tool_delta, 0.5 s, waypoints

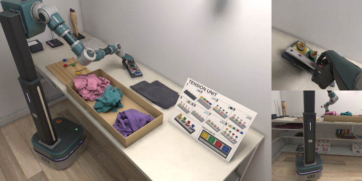R -59 988 1641, 1 100 0, 95 -1 31, 6, tips 18 32 106, 20 61 108, 6 45 63, -10 42 56, -22 42 51. Base. Camera 1827, 0 60 80, 100 0 0

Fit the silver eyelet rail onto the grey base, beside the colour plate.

R501500513499500500494t501509495i501489494m500499501r500500500l500500500 B500500500
